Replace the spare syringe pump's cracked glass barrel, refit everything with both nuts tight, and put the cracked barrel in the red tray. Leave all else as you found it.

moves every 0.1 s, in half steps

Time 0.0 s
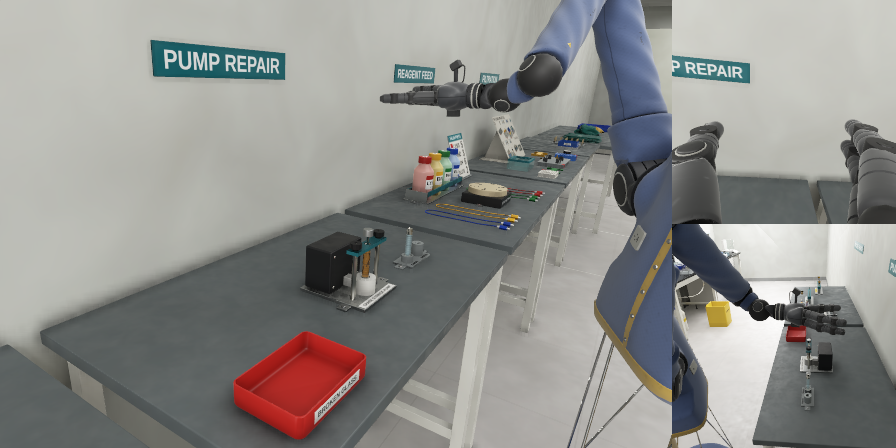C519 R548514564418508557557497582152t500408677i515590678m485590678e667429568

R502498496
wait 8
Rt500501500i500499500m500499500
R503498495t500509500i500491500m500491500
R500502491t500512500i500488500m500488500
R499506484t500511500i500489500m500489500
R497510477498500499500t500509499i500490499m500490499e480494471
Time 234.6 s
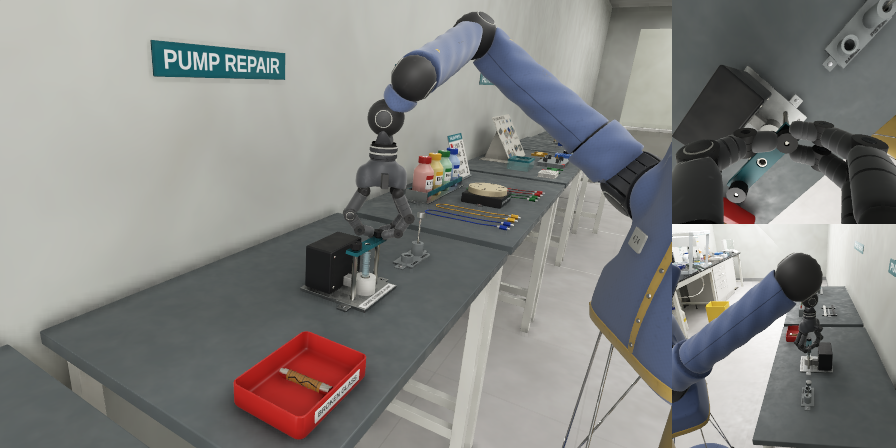C519 R529588492500600500600500499012t500482657i515515659m485517659e594472576

R501496498500592500500e492514507
R501496498500594500500
R501496498500598500500
R501496498500598500500e488522512
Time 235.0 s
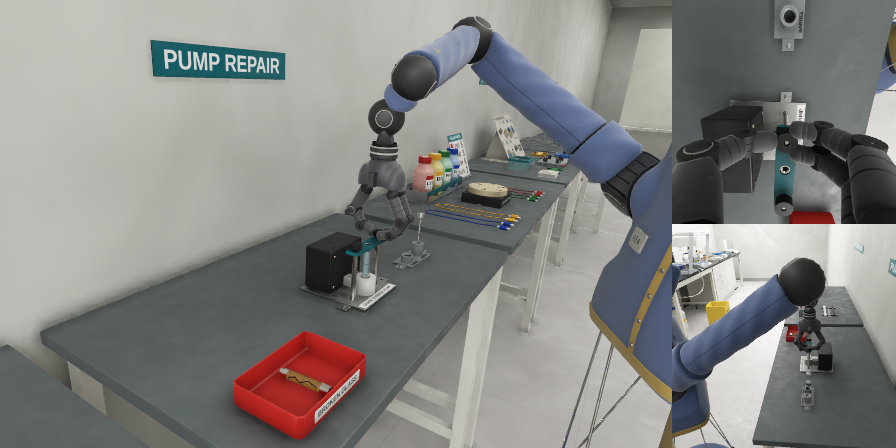C519 R529588493500600500577500436012t500482657i515515659m485517659e592476579

R503496499500600500500
R501496498500598500500
R501496498500598500500e490520508
R501496498500600500500
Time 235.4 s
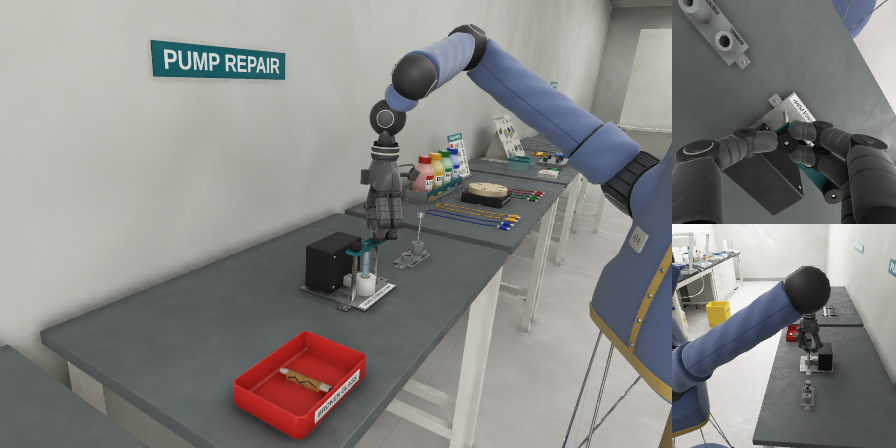C519 R529588493500600500525500403012t500482657i515514659m485517659e590479581

R502496496501600498500e489518504
R501496498501596498500e499500497
R501496498500592500500e515468483
R501496498500584500500e523452478
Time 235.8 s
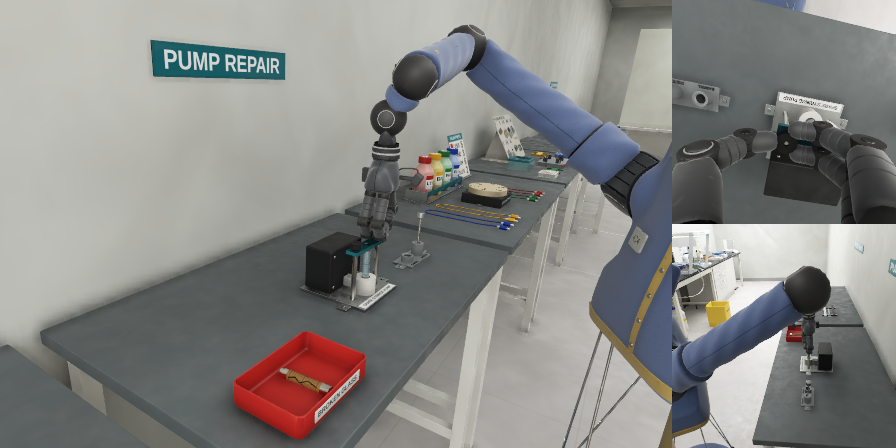C519 R530588493500600500450500413011t500482657i515513659m485518659e591478580

R501494498500576500500e516468483
R498494499500568500500i500488493m500482491
R497496501500558500500
R497496503498544499500i500492495m500480490e495510506
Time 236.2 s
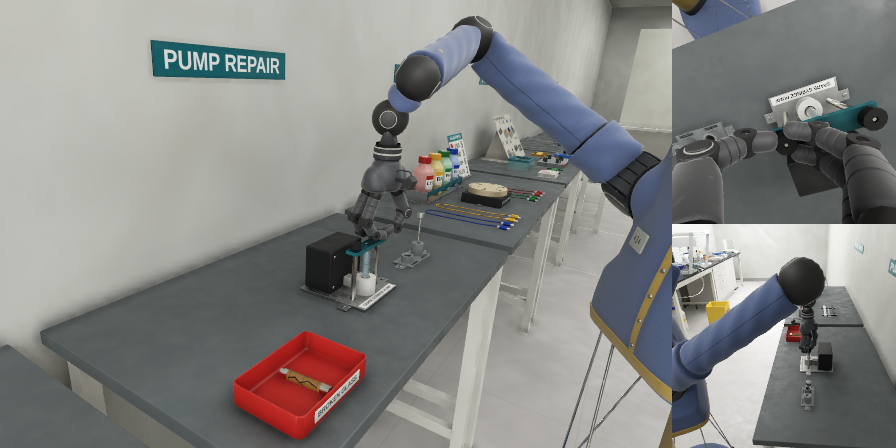C519 R531588492500600501418500443010t500482657i515509658m485519660e592475578

hold
R498494504500508500500t500518489i500492494m500481491
hold
hold
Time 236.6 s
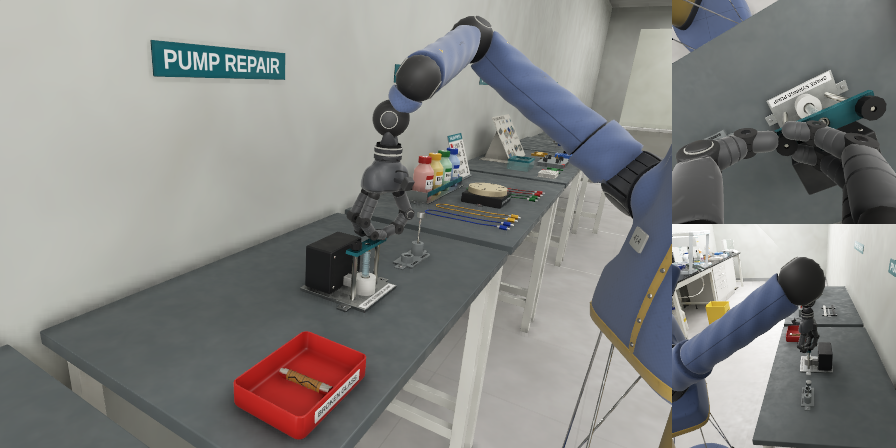C519 R531588492499600501411500454008t500483657i515507657m485520660e592475578

hold
Rt500515491i500494495m500484492
Rt500507496i500497498m500493497
Rt500499500i500501500m500499500
Rt500498500i500502500m500501500
Rt500497500i500503500m500502500
R497496505t500497499i500504499m500503499
Rt500493501i500515500m500506499
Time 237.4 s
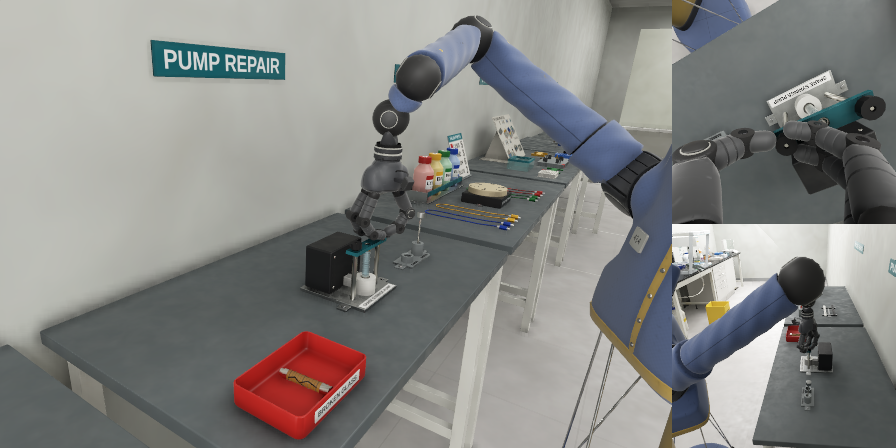C519 R531588492499600501411500454014t500479657i515509658m485523660e592475578

Rt500495501i500519501m500506500
Rt500497501i500520502m500504500
Ri500514502m500498500
Ri500502501
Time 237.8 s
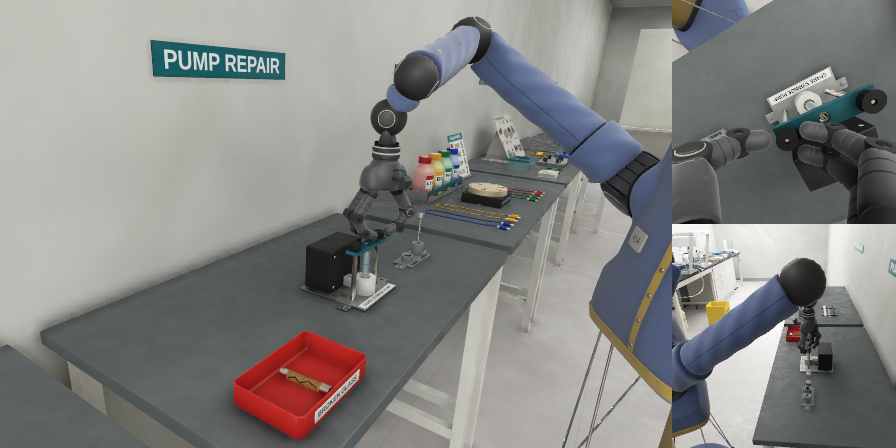C519 R530588493500600500411500455031t500474658i515529659m485528660e592475579

Ri500496501
Rm500498500
Ri500496500
hold
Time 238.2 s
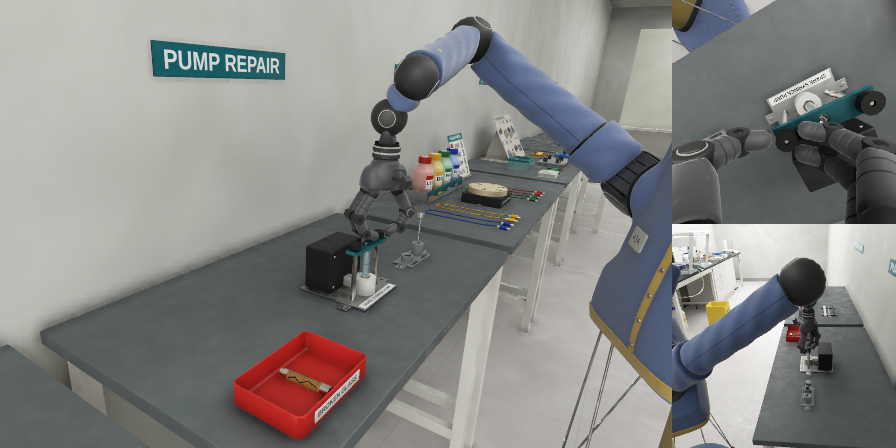C519 R530588493500600500411500455028t500474658i515525660m485524660e592475579

hold
R501486498
R501472498
R504460500500498500500
R506454505500492500500t500499500i500501500m500502500
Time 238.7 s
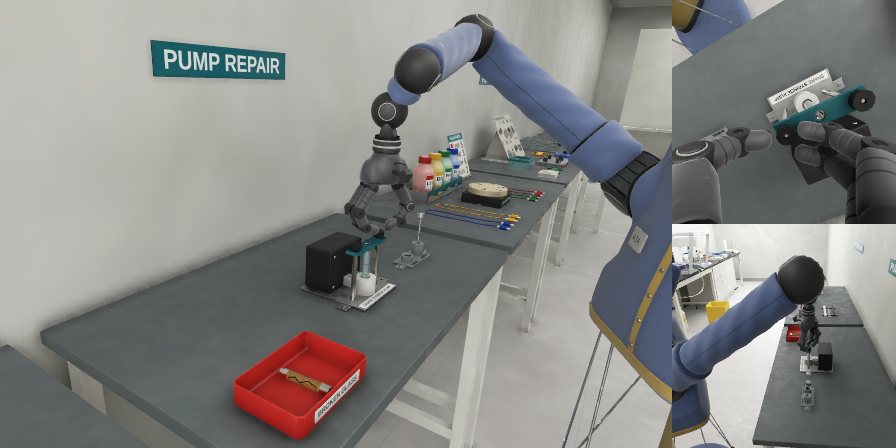C519 R530583493500600500411500455028t500474658i515525660m485524660e594473579

R516458523497472501500
R528468544497450501500e548484544
R541480565498430504500e562488562
R548486573498416504500e569496574
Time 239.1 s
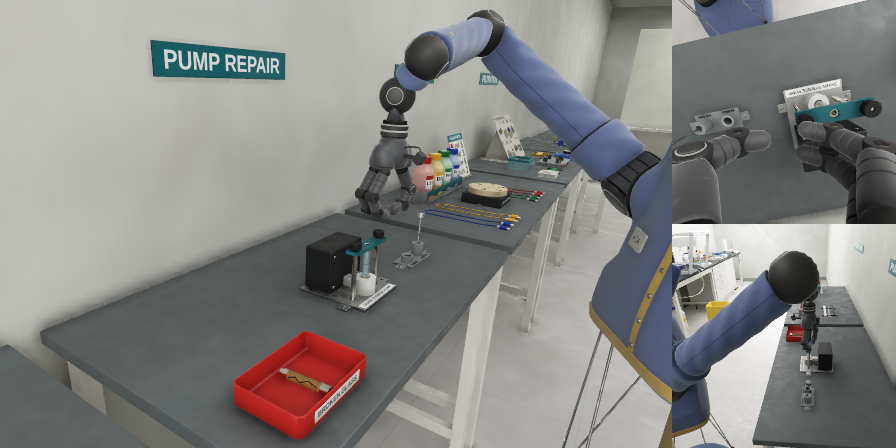C519 R534577499499600499425498434030t500474658i515525660m485526660e604469587

R551494581497408505500e572506582
R551500581497408505500e573510580
R550502578499410506500e571516579
R550504578499410506500e573522576
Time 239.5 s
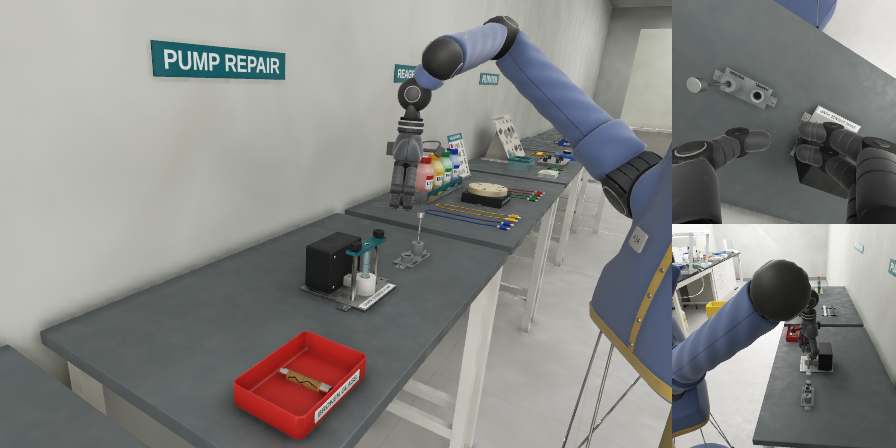C519 R545577516496600495482494402030t500473658i515526660m485526660e621471604

R547506575501414507500e572528573
R547510575501414507500e571532570
R547514575500414509500e571538570
R546516572502418510500e570542568
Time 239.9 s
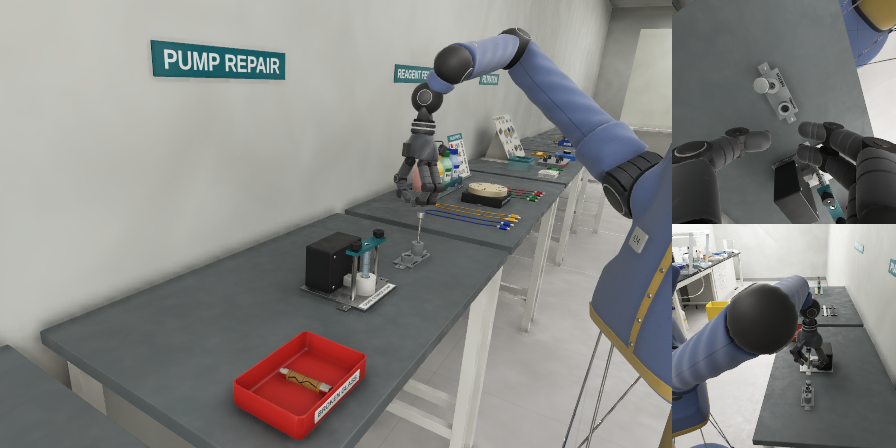C519 R556579534495599491551495414030t500473658i515526660m485526660e637477619

R543520568502424510500e566546561
R534522551503440508500
R520520529503462503500
R510512511502482501500
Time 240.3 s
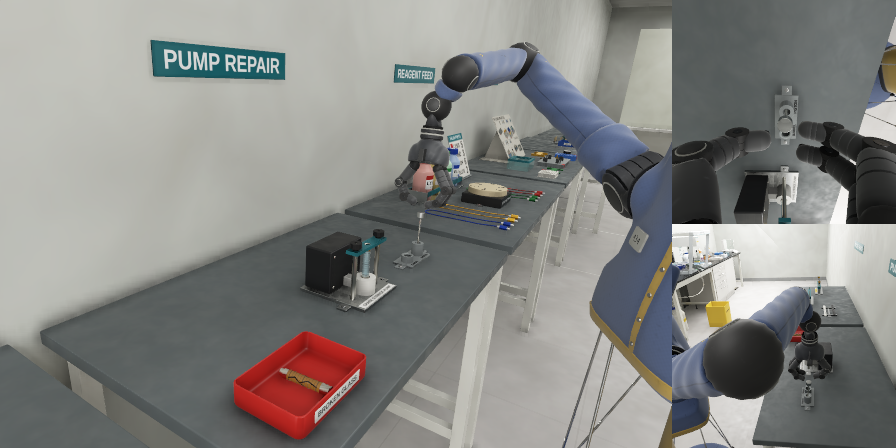C519 R563584545493599489581499442030t500473658i515526660m485526660e647485629

hold
hold
R501504498499500497500
R499514497498500495500
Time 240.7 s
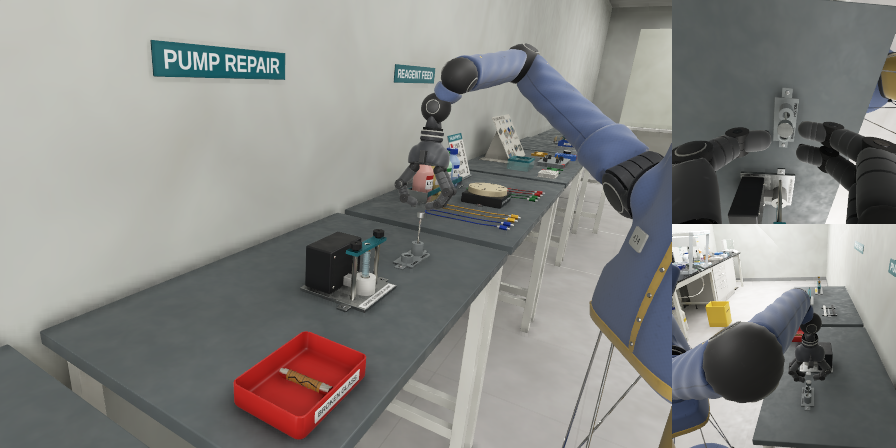C519 R563585546494599488584498446030t500473658i515526660m485526660e648486630

R499522497
R500526496
R502526496
R503520499e497510503
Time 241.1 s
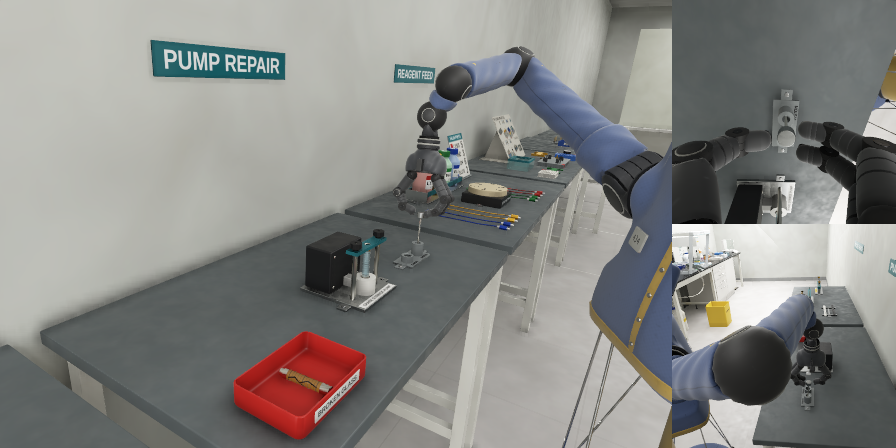C519 R563591546496599488584497446030t500473658i515526660m485526660e645488630

R503510499
hold
R502498496
Rt500504500i500496500m500496500
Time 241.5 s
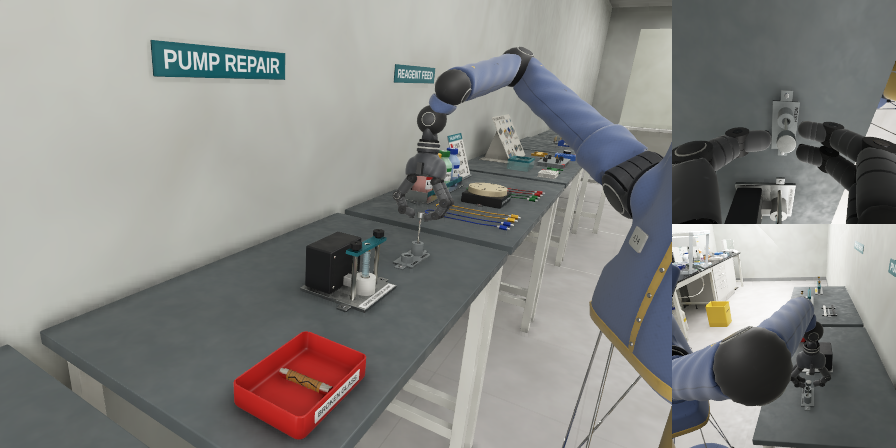C519 R563593546496599488584497446030t500473658i515525660m485526660e645488630

Rt500505500i500495500m500495500
Ri500495500
Rt500503500i500495500m500495500
Rt500502500i500495500m500495500
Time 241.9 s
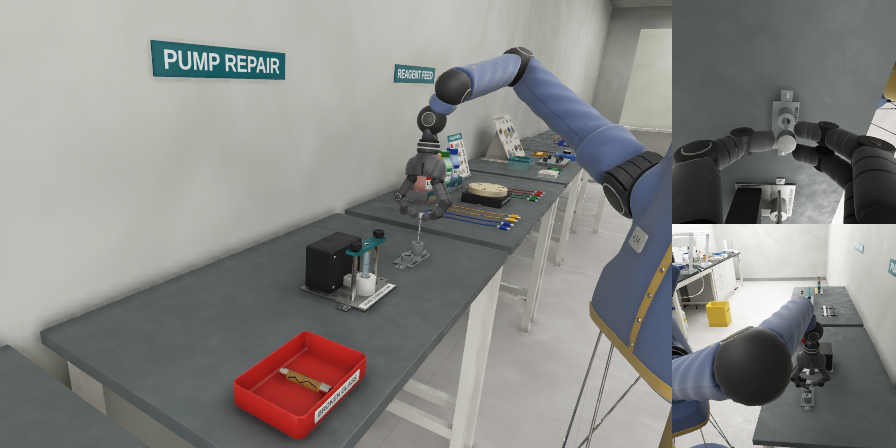C519 R563593546496599488584497446019t500478658i515520660m485520660e645488630

Rt500502500i500495500m500495500
Rt500503500i500495500m500495500
Rt500503500i500495500m500495500
Rt500499500i500495500m500495500
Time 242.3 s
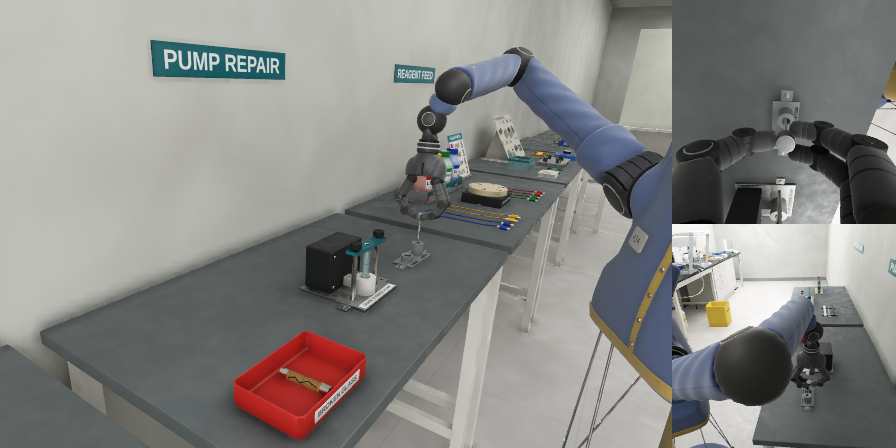C519 R563593546496599488584497446013t500480659i515515660m485516660e645488630

Rt500501499i500498499m500499499
Rt500507496i500495497m500496497
Rt500513493i500493495m500493495
Rt500513493i500491495m500492495
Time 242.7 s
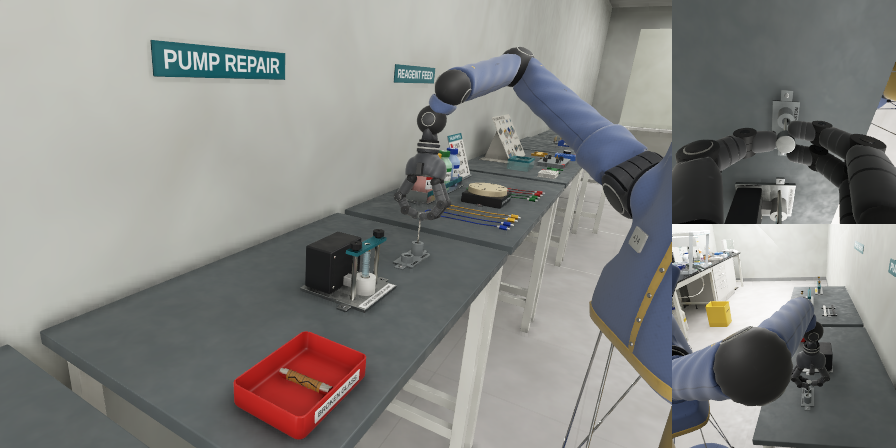C519 R563593546496599488584497446010t500482658i515514660m485514659e645488630

Rt500512494i500490495m500490496
hold
hold
R502484501
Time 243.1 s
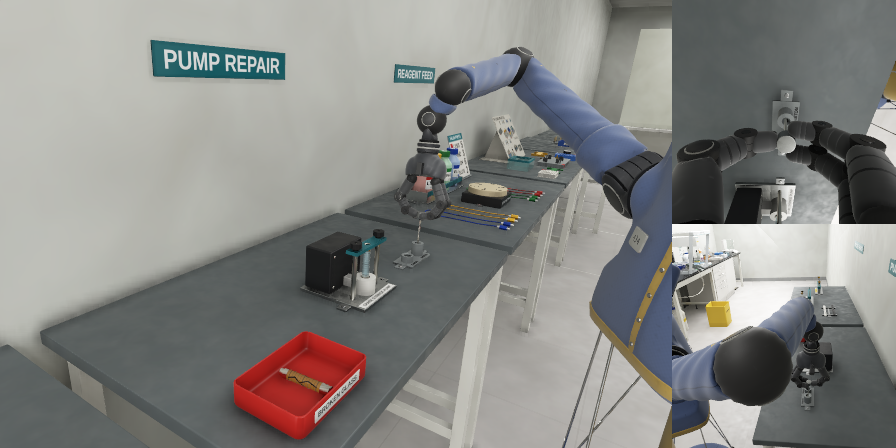C519 R563593546496599488584496446008t500483658i515514660m485513659e645488630

R504468502
R503450503
R502440501
R494438489501500498500e504470482
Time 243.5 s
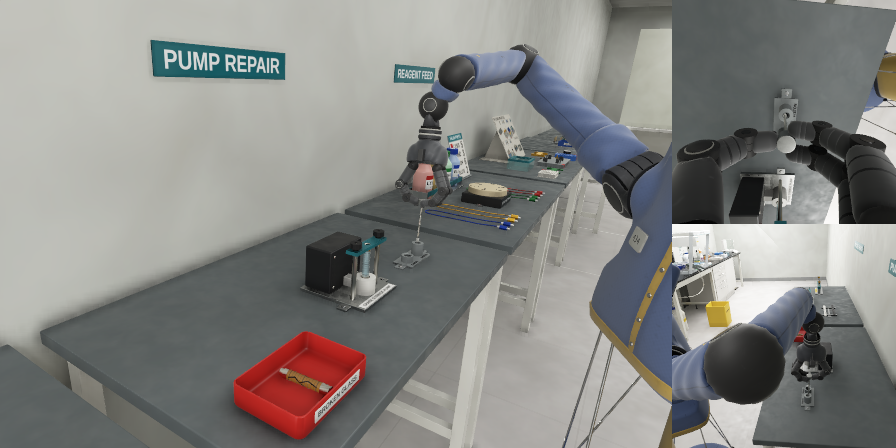C519 R563583547496599487584496445008t500483658i515514660m485513659e648486630

R484442468e485456465
R467444443503500497500
R456446423505500498500
R452450414506500501500
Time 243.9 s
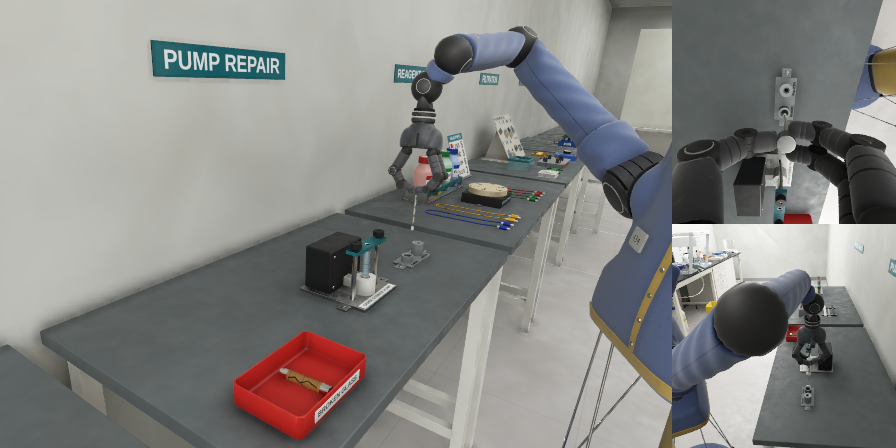C519 R555571534498599490584497445008t500483658i515514660m485513659e640475619

R449452410504500500500e437444418
R449456410504500500500e438448414
R448458408504500500500e435456411
R449462406504500500500e437464412
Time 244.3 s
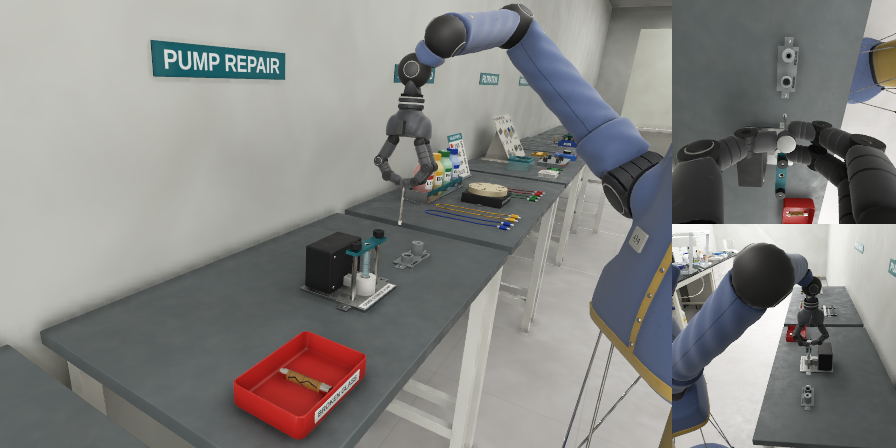C519 R544563516498600494584498445008t500483658i515514660m485513659e626463600

R447466405504500500500e439468408
R445470404504500500500e439472404
R447472405504500500500e441476403
R447478405504500500500e442482401
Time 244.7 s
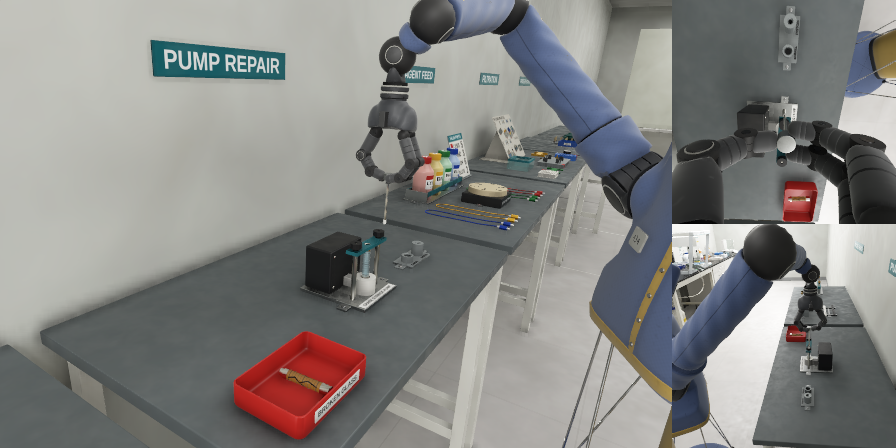C519 R531557497500600498584499445008t500483658i515514660m485513659e612455578

R449486406e446490402
R455498420502500501500
R469510442502500501500
R484520468502500501500
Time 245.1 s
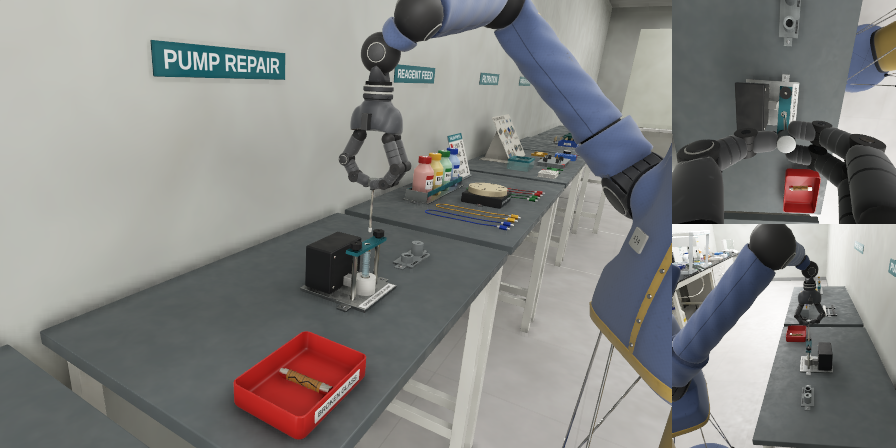C519 R523557483501600500584499445008t500483658i515514660m485513659e602454560

R494522489
R501514498
hold
hold
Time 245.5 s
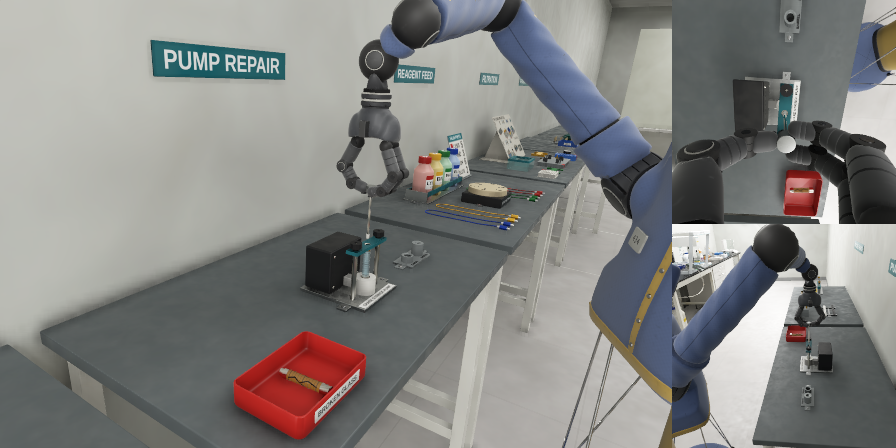C519 R522561482500600500584500445008t500483658i515514660m485513659e600456559

hold
R504508502
R503518503498500499500
R503522503
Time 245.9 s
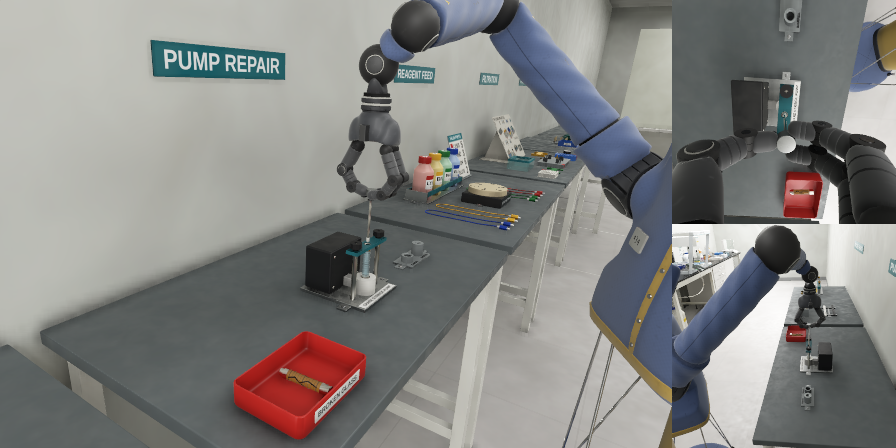C519 R522563482501600499584499445008t500483658i515514660m485513659e599457561

R503524499
R502530496i500489494
R502536496
R501546498e480522506
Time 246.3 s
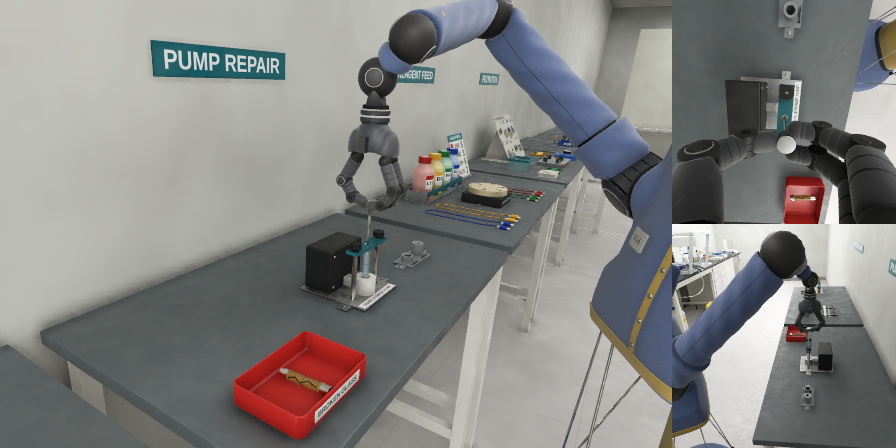C519 R522569482501600499584499445008t500483657i515513659m485513659e597460562

R501554498e477524507
R501558498e474528508
R503556499e476530509
R503550499e479528508
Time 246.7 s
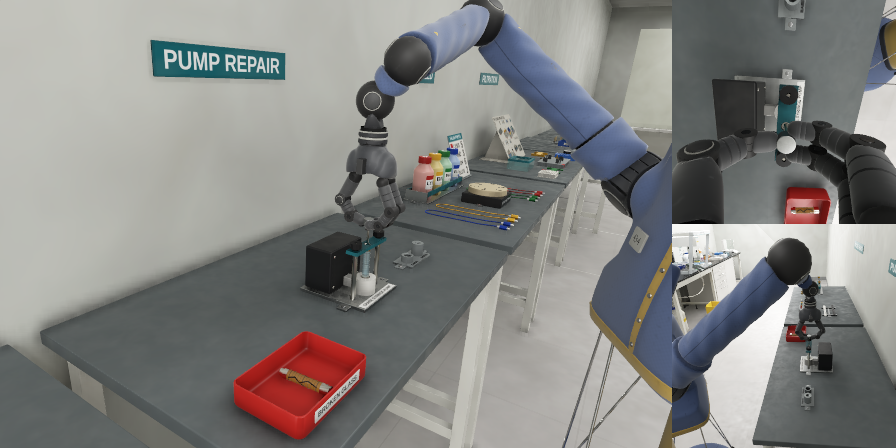C519 R522580482501600499584499445008t500483657i515513659m485513659e593464564

R503542497e480526506
R502532496e482520505
R502524496t500508496i500492496m500494497e488516503
Rt500503499i500497499m500498499
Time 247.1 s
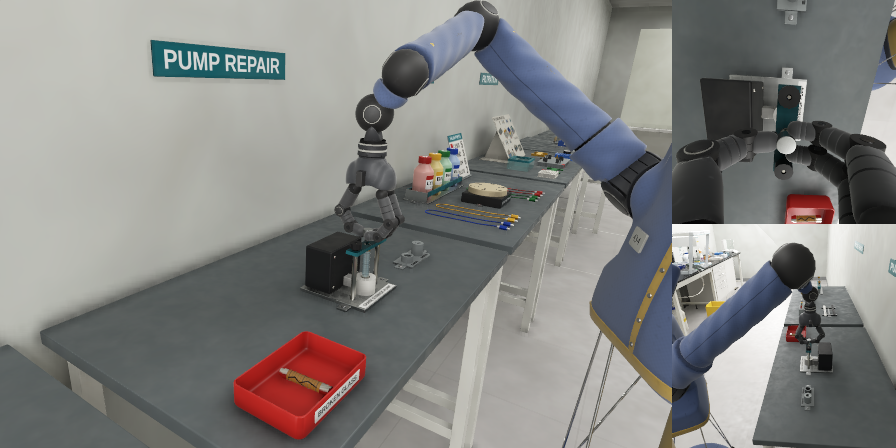C519 R522585482500600499584499445008t500483656i515513658m485512658e590467564

R503510499t500499501i500501501m500501501
Rt500498501i500502501m500502501
Rt500497501i500503501m500504501
Rt500496500i500504500m500504500
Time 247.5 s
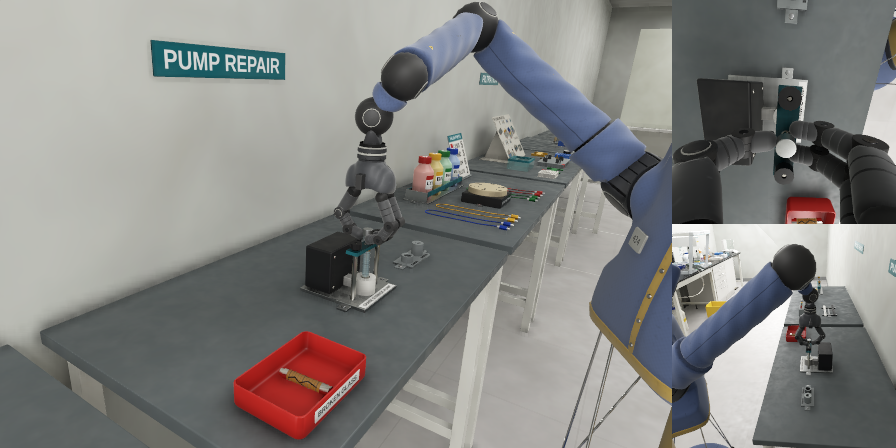C519 R522587482501600499584499445014t500480658i515516660m485515659e590468564

Rt500488500i500515500m500515500
Rt500488501i500515500m500515500
Rt500491502i500511501m500512501
Rt500497501
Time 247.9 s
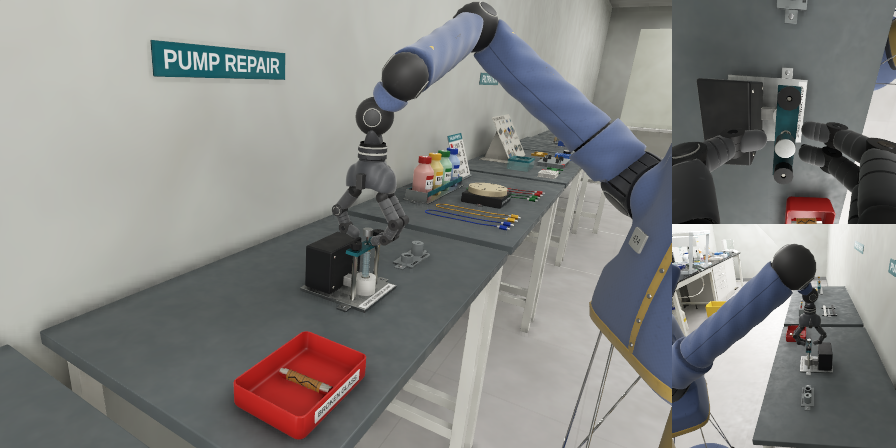C519 R522587482501600499584499445038t500468659i515529660m485529659e590468564

hold
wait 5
R501484498
R503470499
R503456497
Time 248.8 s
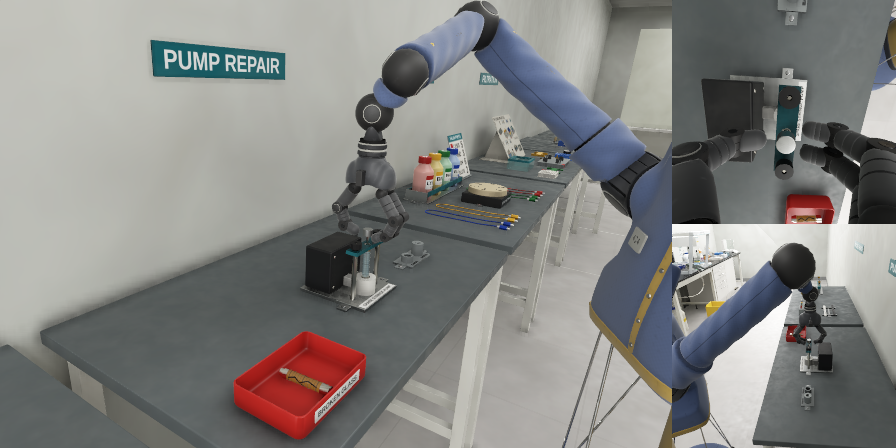C519 R522584482501600499584499445040t500468659i515530660m485530660e591467564

R505452498498500504500t500498500i500503500m500503500
R515444500497500512500t500493505i500511510m500511511e537476526
R529440504496500522500t500488514i500512515m500511515e555472547
R541434506494500532500t500487516e568474567
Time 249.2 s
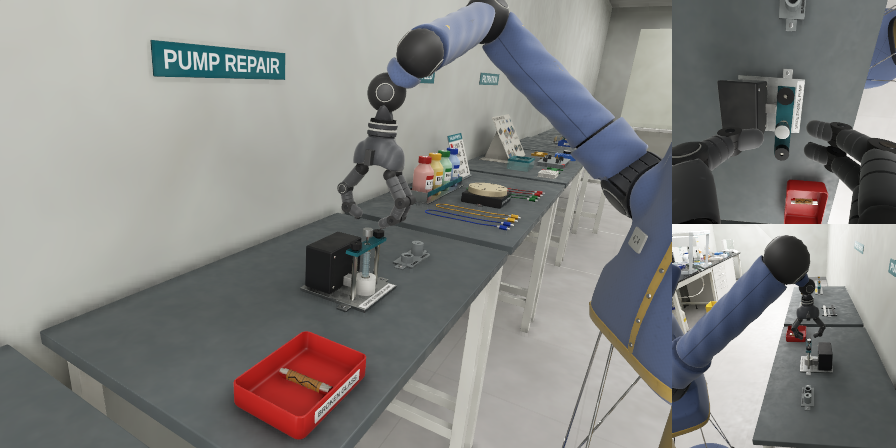C519 R525573483492600497583505445055t500462664i515539669m485539669e599461569

R548432507493500539500t500491511i500506508m500506508e579478578
R549434507492500542500i500503503e580484579
R548440505490500541500t500497502e579488572
R546446506491500538500t500500499e572492564
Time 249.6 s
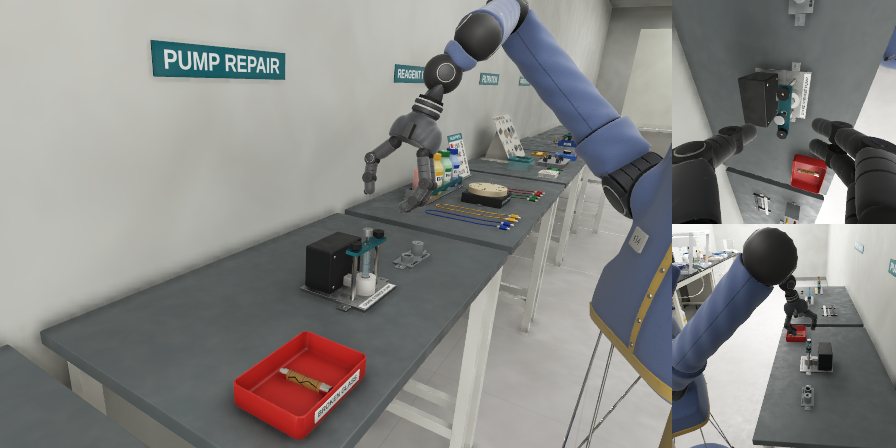C519 R534560484463592492578527444071t500452676i515545676m485545677e617457584

R542454504493500534500
R532468502494500528500t500501499
R522484501496500518500
R511496501
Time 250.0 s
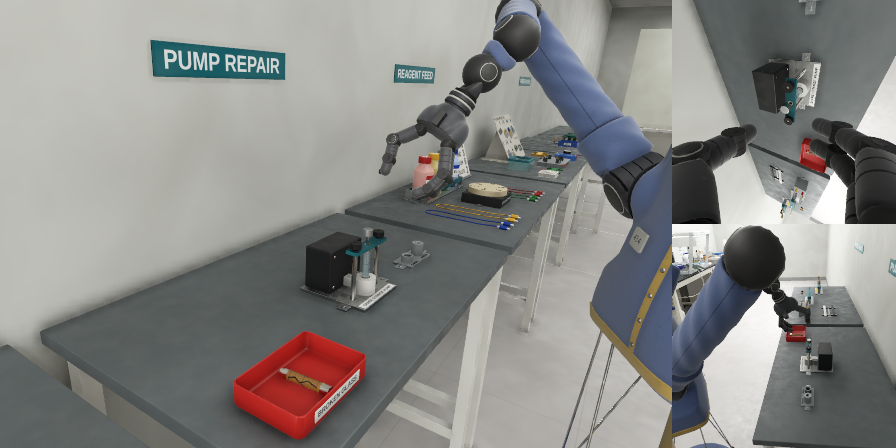C519 R540553485445582489571540443070t500453675i515545676m485546677e626456592

R505498498499500502500
hold
hold
hold
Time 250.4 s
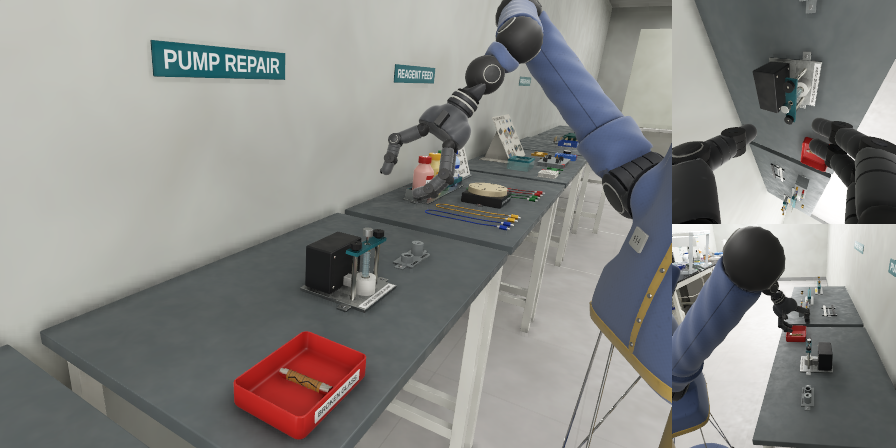C519 R540553485444582488571540442070t500453675i515545676m485546677e627456592

hold
hold
hold
hold
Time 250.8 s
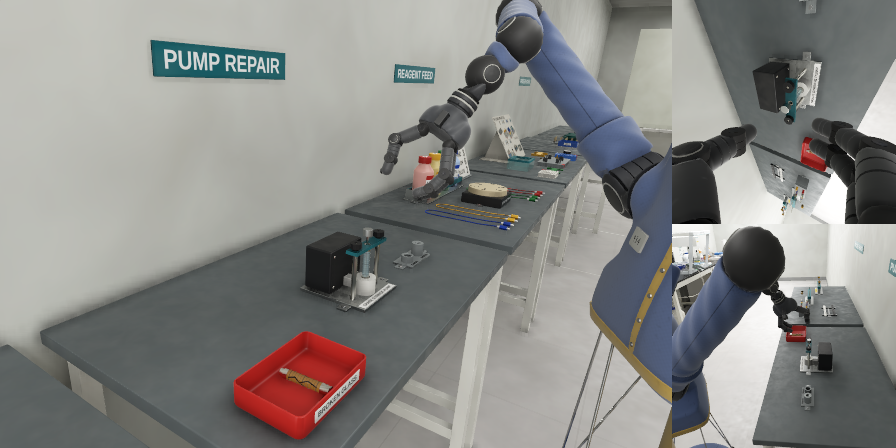C519 R540553485444582488571540442070t500453675i515545676m485546677e627456592

hold
hold
hold
hold
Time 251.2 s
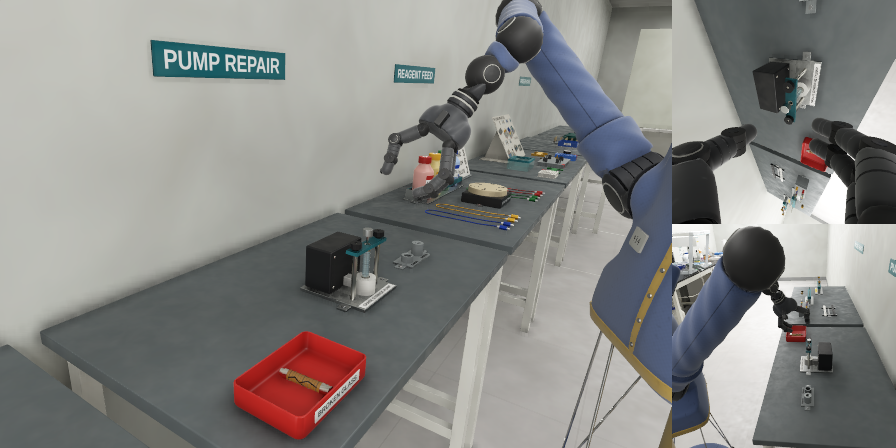C519 R540553485444582488571540442070t500453675i515545676m485546677e627456592

done
